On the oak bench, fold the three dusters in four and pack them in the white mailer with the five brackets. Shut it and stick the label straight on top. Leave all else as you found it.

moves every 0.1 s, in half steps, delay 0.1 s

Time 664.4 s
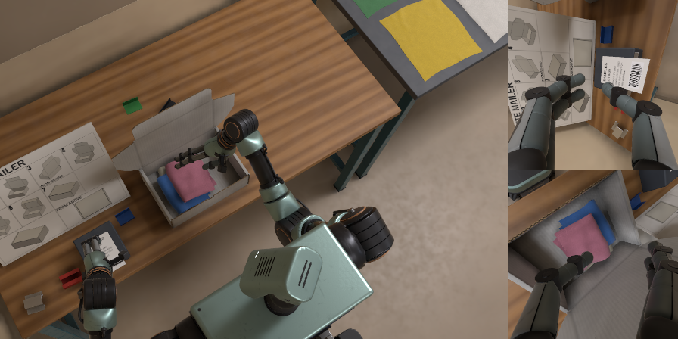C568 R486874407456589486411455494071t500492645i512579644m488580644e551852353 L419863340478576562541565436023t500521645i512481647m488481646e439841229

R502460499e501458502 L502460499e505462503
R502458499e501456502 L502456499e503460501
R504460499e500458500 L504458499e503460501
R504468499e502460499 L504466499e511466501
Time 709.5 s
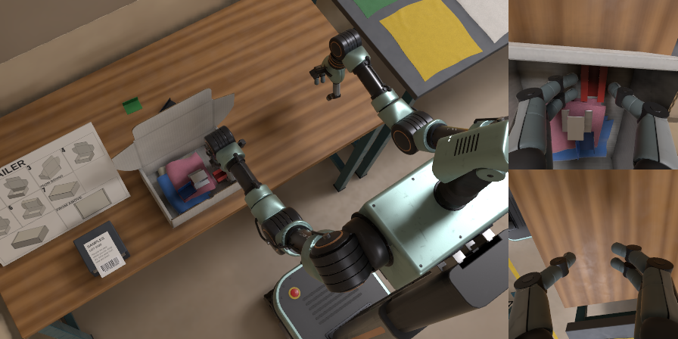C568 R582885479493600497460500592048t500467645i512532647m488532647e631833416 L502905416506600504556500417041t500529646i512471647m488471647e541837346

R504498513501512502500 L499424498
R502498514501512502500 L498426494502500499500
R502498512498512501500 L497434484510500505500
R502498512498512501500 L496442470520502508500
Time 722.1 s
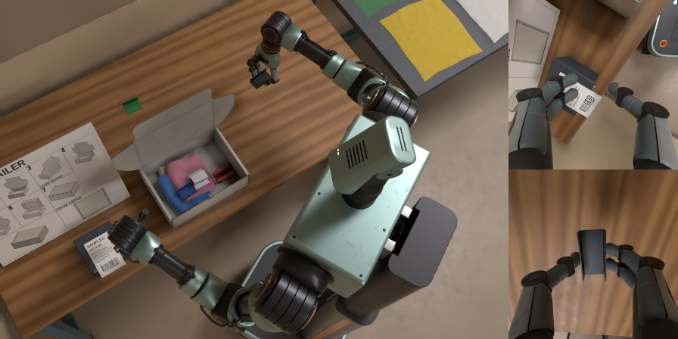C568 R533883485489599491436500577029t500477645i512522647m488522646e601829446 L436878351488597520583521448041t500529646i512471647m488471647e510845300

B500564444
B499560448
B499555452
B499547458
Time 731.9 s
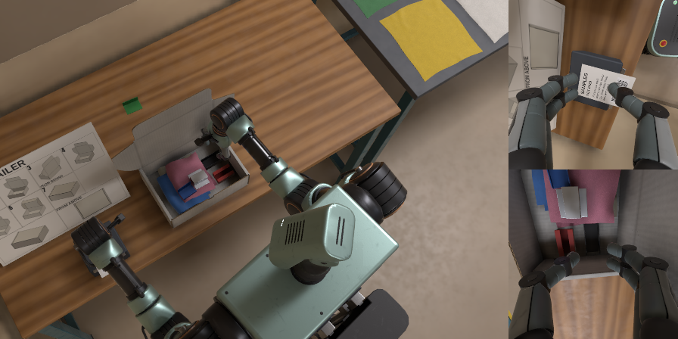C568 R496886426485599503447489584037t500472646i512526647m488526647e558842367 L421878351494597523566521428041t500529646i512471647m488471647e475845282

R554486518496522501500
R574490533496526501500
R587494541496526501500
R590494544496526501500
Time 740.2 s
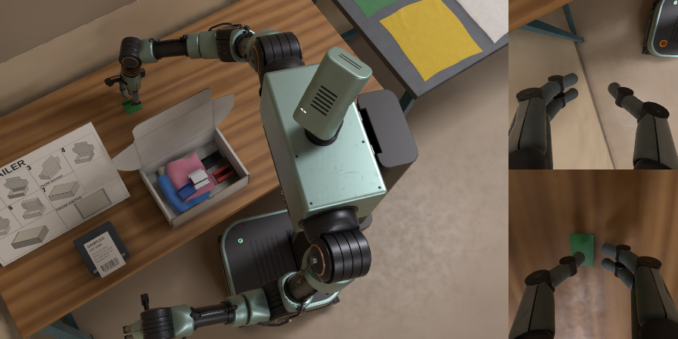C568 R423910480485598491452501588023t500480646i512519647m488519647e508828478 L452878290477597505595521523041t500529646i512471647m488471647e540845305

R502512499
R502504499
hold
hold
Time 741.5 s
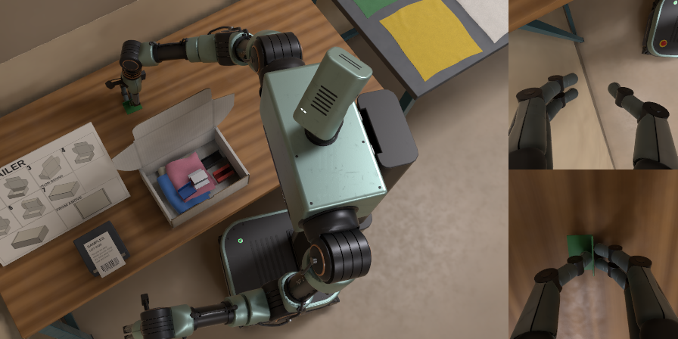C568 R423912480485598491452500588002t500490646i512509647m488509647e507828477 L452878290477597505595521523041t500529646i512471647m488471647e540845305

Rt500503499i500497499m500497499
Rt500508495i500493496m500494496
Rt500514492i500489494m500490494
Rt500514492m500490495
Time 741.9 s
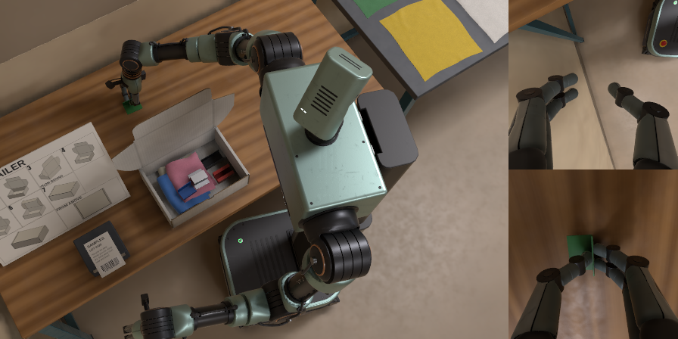C568 R423912480485598491452500588000t500492645i512507646m488507646e507828477 L452878290477597505595521523041t500529646i512471647m488471647e540845305

Rt500514493m500489495
hold
hold
R502488499
R504478499
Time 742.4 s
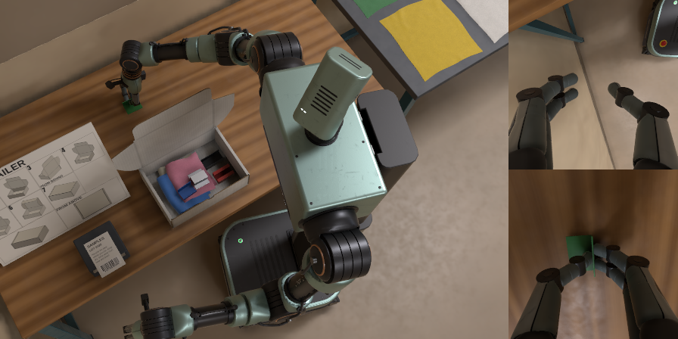C568 R423912480485598491452500588000t500493645i512507646m488507646e507828477 L452878290477597505595521523041t500529646i512471647m488471647e540845305

R504462501
R506448504502498499500
R508440506502486499500
R513442506501474502500
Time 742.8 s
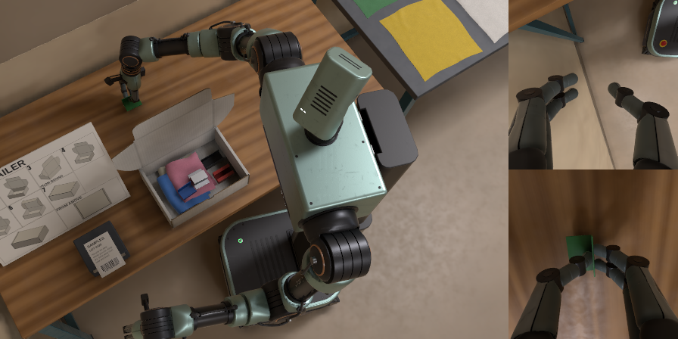C568 R424904480485599492450500587000t500493645i512507646m488507646e510824483 L452878290477597505595521523041t500529646i512471647m488471647e540845305

R513444508501466502500
R516446511501464502500
R519450513501462502500
R522454516503462501500
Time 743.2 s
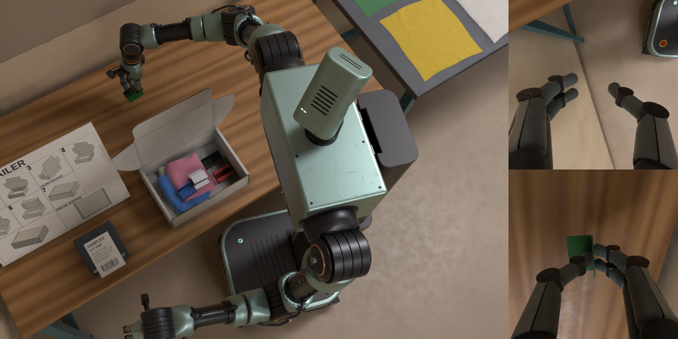C568 R426894482486598490433498575000t500493645i512507646m488507646e512818490 L452878290477597505595521523041t500529646i512471647m488471647e540845305

R523458520503462503500
R526464521501464502500
R526470521501466502500
R525478517501470502500
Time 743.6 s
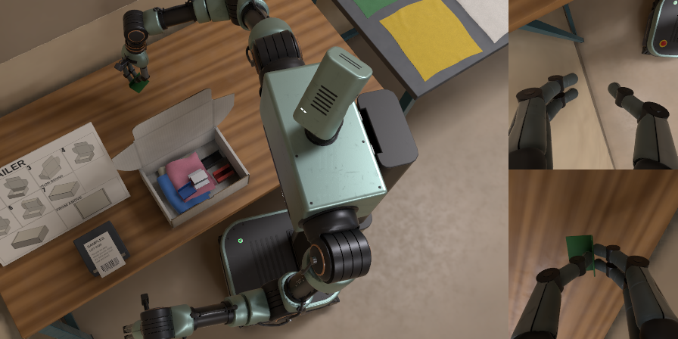C568 R431885487487598487414496551000t500493645i512507646m488507646e514802501 L452878290477597505595521523041t500529646i512471647m488471647e540845305

R519486513503478501500
R513490508500488500500
R508494504500494500500
R504496501500498500500
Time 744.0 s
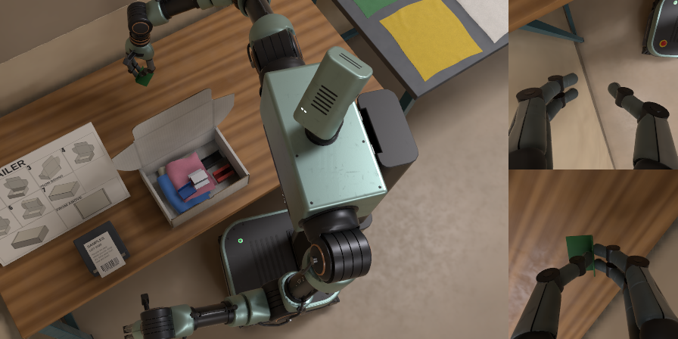C568 R434883489489598486408495539000t500493645i512507646m488507646e514795504 L452878290477597505595521523041t500529646i512471647m488471647e540845305

hold
hold
hold
B500503495
B501509487
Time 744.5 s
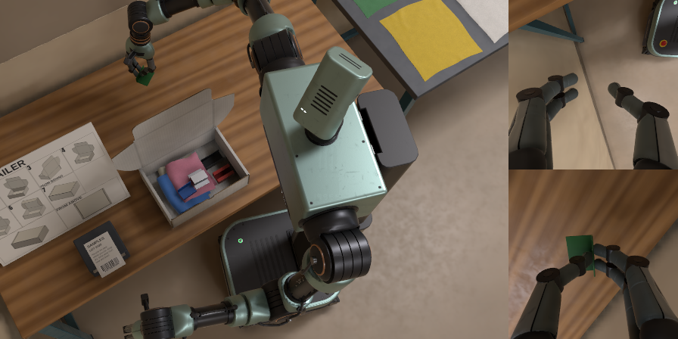C568 R434883489489598486408495538000t500493645i512507646m488507646e515796504 L452878290477597505595521523041t500529646i512471647m488471647e539845305

B502516477
B503523467
B504529458
B505535449
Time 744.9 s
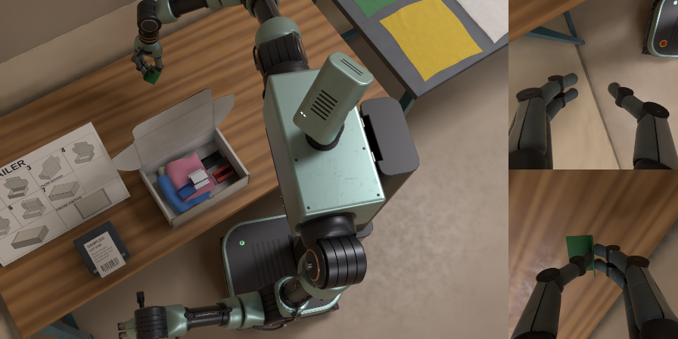C568 R444883492488598487411495545000t500493645i512507646m488507646e527796499 L447878292478597507596521516041t500529646i512471647m488471647e534845298

B506540442
B507544436
B508548429
B509551424
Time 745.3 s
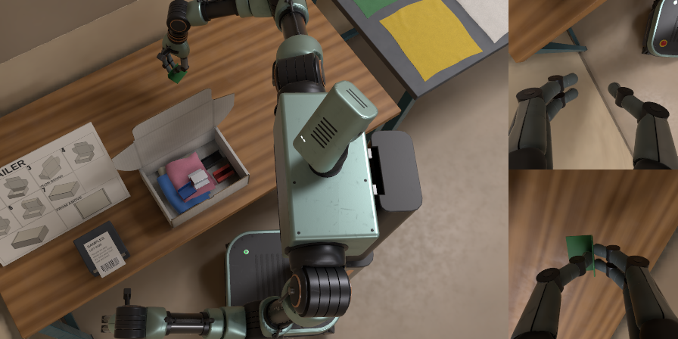C568 R467883493485598489420495560000t500493645i512507646m488507646e551796485 L435878296479597511598521499041t500529646i512471647m488471647e521845287

B510554419
B510556417
B510557415
B510557416
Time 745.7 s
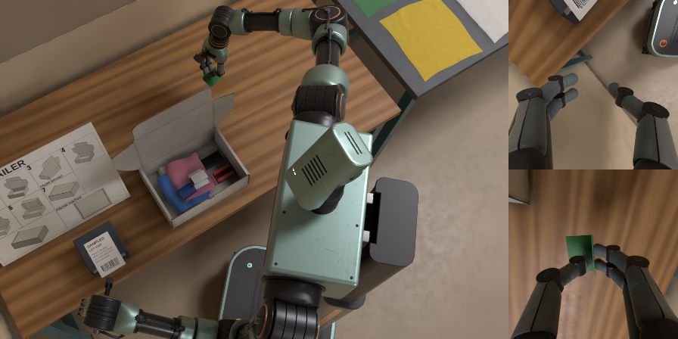C568 R493883490484598492434495575000t500493645i512507646m488507646e572796468 L422878304482597515596521479041t500529646i512471647m488471647e507845278

B510557416
B509554420
B509552423
B509549427
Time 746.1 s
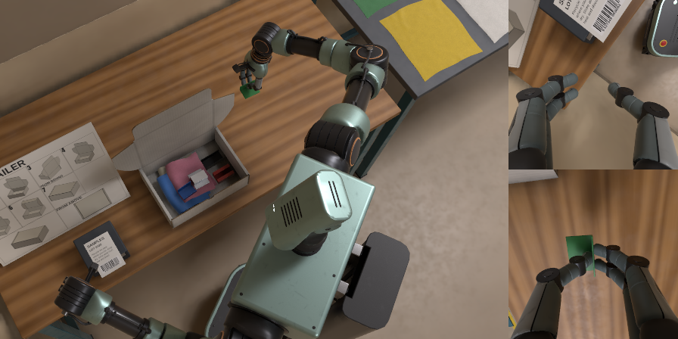C568 R523883479482598497454495589000t500493645i512507646m488507646e594796439 L409878316486597519588521457041t500529646i512471647m488471647e485845271

B508546431
B506541439
B505537446
B504531455
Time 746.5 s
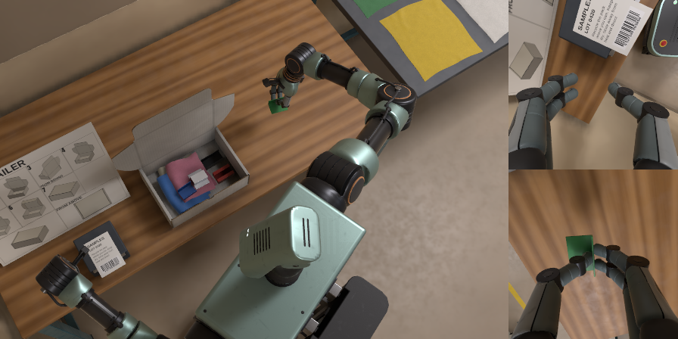C568 R545883466482598500473495596000t500493645i512507646m488507646e607796412 L400878328490597521577521440041t500529646i512471647m488471647e466845269

B504524464
B503518473
B501512482
hold
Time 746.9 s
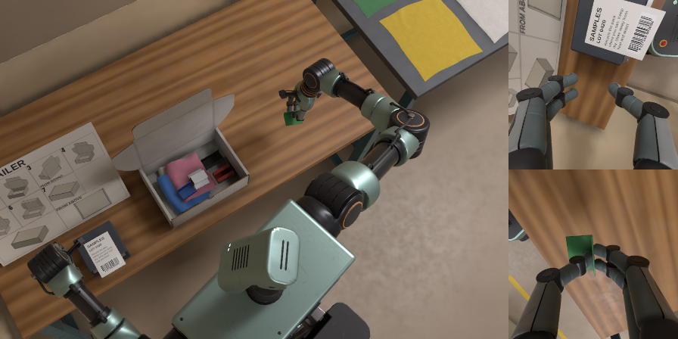C568 R556883456482598503484495599000t500493645i512507646m488507646e611796396 L397878335493597522570521432041t500529646i512471647m488471647e456845269

hold
hold
hold
hold
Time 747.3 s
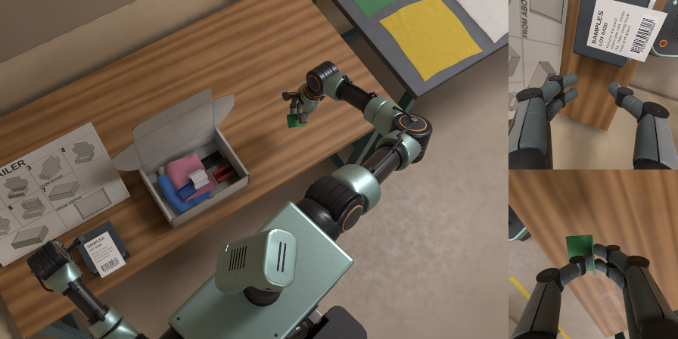C568 R558883455482598503485495599000t500493645i512507646m488507646e612796393 L397878337493597522569521431041t500529646i512471647m488471647e455845269

hold
hold
hold
hold
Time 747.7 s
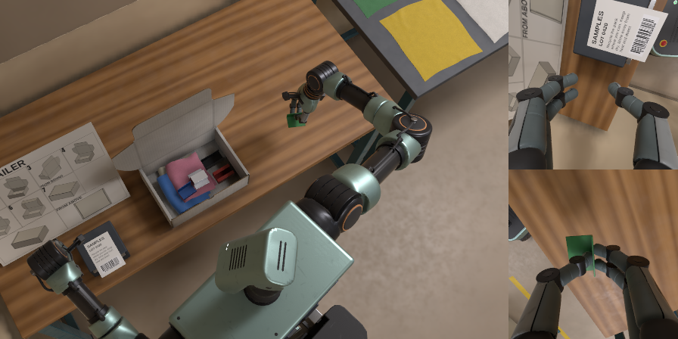C568 R558883455482598503485495599000t500493645i512507646m488507646e612796394 L397878336493597522569521431041t500529646i512471647m488471647e455845269

R493496492500498500500
R483496487500496500500
R465496476503494501500
R450496468503490501500
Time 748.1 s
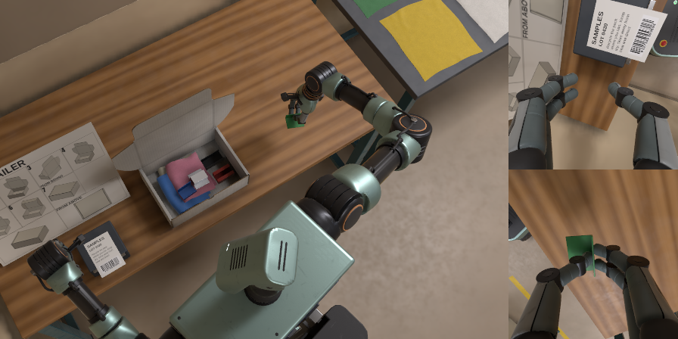C568 R556883454482598502484495599000t500493645i512507646m488507646e612797393 L397878337493597522569521431041t500529646i512471647m488471647e455845269

R434498459503486501500
R429498456503486501500
R423498452503484501500
R422498454503484501500
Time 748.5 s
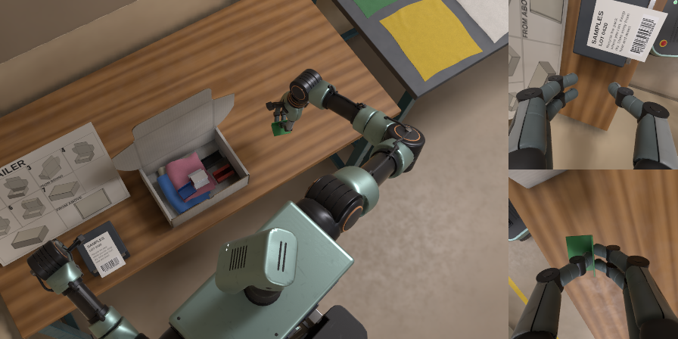C568 R543883447481598502476493597000t500493645i512507646m488507646e609806390 L397878336493597522569521431041t500529646i512471647m488471647e455845269

R422498454503484501500
R420498455503484501500
R424498455503484501500
R422500454503484501500
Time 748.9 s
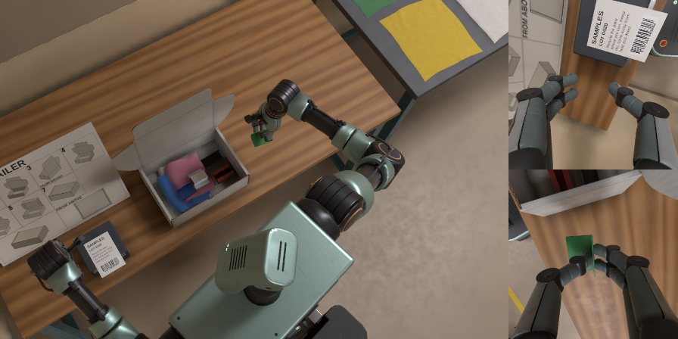C568 R527884438480598502465491593000t500493645i512507646m488507646e599821385 L397878337493597522569521431041t500529646i512471647m488471647e455845269

R422500456504486499500
R421500457503488501500
R423500458503492501500
R422500456503492501500
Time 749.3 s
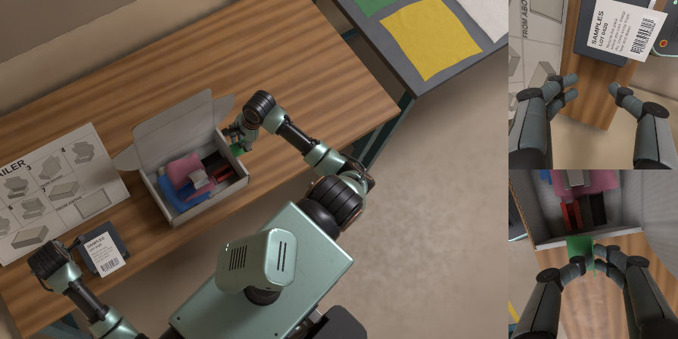C568 R508884428479598501455489588000t500493645i512507646m488507646e578838374 L397878336493597522569521431041t500529646i512471647m488471647e455845269

R421502457502492499500
R421502459502494499500
R422502460501494502500
R422502460501494502500
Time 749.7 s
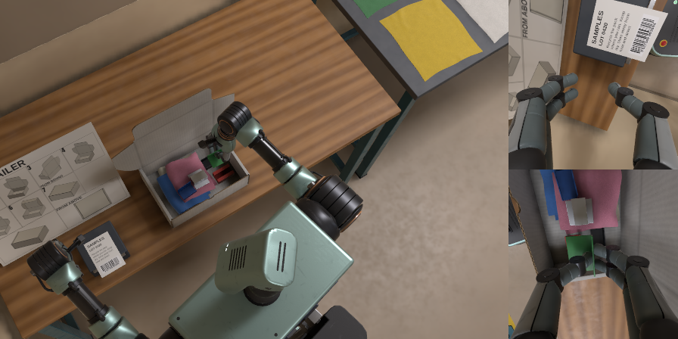C568 R491885419479598502450488586000t500493645i512507646m488507646e558845364 L397878336493597522569521431041t500529646i512471647m488471647e455845269

R424504462503492501500
R424504462503492501500
R429504464503494501500
R439502469503496501500
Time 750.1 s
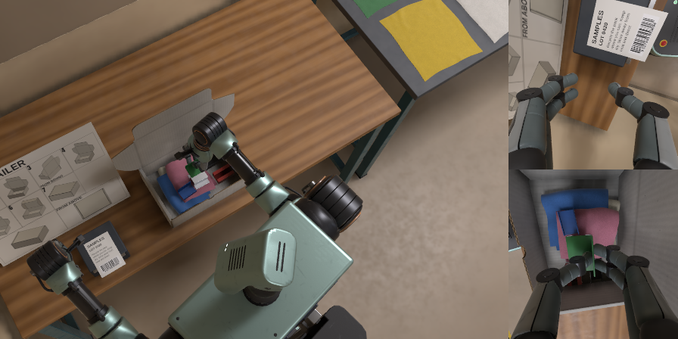C568 R477886413478598501446487583000t500493645i512507646m488507646e545845357 L397878336493597522569521431041t500529646i512471647m488471647e455845269

R457502478t500513494i500489495m500490496
R475500487500498500500
hold
R499498498
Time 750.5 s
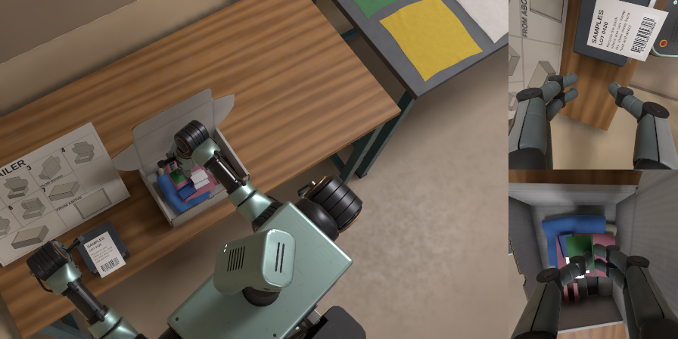C568 R467887408478598502444486582000t500493645i512507646m488507646e535844352 L397878336493597522569521431041t500529646i512471647m488471647e455845269

hold
hold
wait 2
R503498501
hold
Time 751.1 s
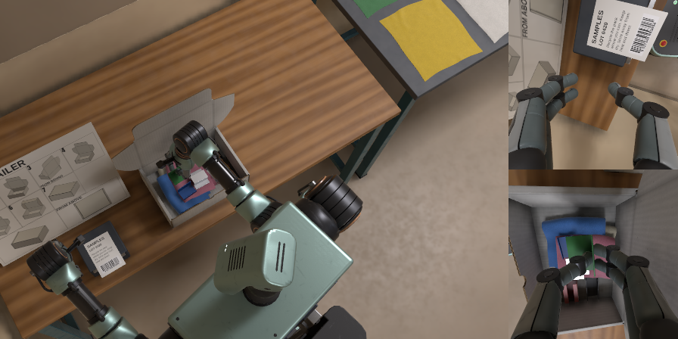C568 R466887408478598502444486582000t500493645i512507646m488507646e535844352 L397878336493597522569521431041t500529646i512471647m488471647e455845269

R503498501
hold
hold
hold
R502502499
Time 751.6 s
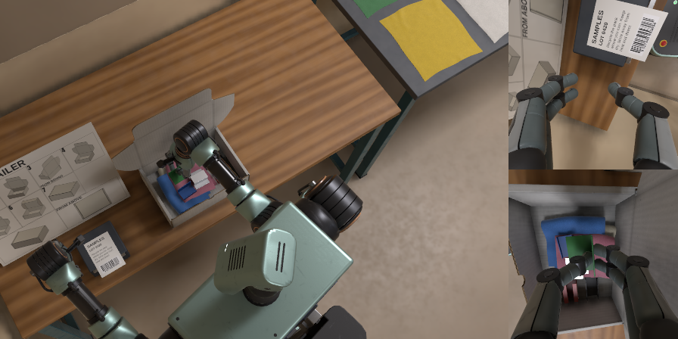C568 R467887408478598502444486582000t500493645i512507646m488507646e535844352 L397878336493597522569521431041t500529646i512471647m488471647e455845269

R501508502
R499518503
R496526506
R494534506
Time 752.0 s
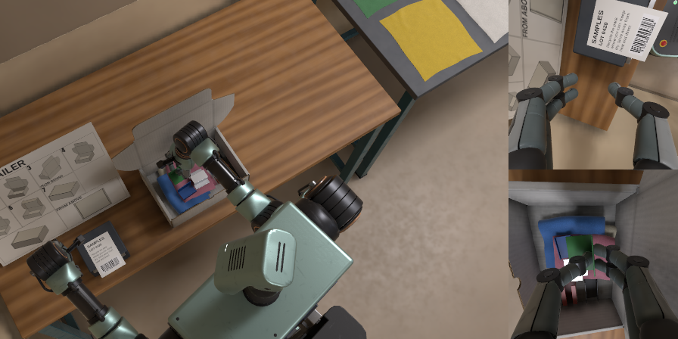C568 R466890409478598501444486582000t500493645i512507646m488507646e535844353 L397878336493597522569521431041t500529646i512471647m488471647e455845269

R494536508
R494536508
R496532506501500502500
R497522503
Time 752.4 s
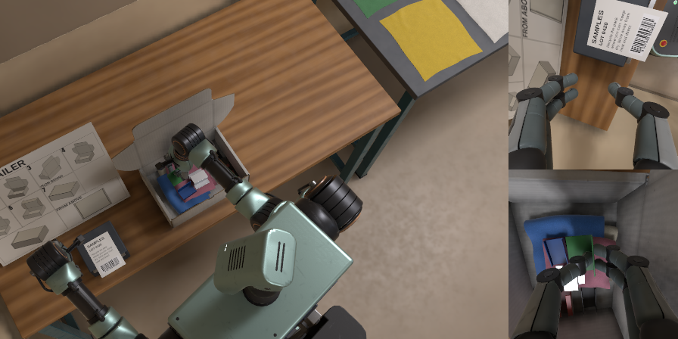C568 R464898411478598501444486582000t500493645i512507646m488507646e535843355 L397878336493597522569521431041t500529646i512471647m488471647e455845269

R501512502
R501502502
R502500499
hold
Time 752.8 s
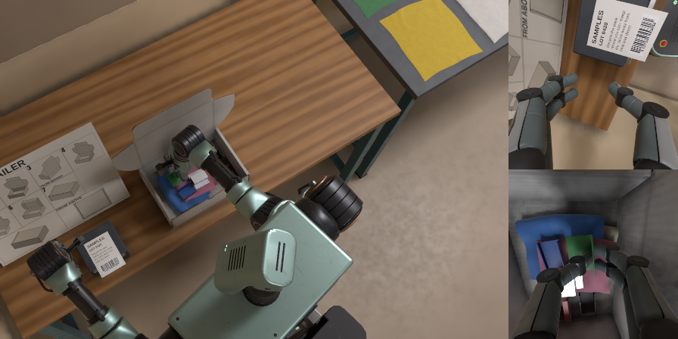C568 R464900412478597502444486582000t500493645i512507646m488507646e535843355 L397878336493597522569521431041t500529646i512471647m488471647e455845269

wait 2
R501500497
R501502497
R502506499
R502506499
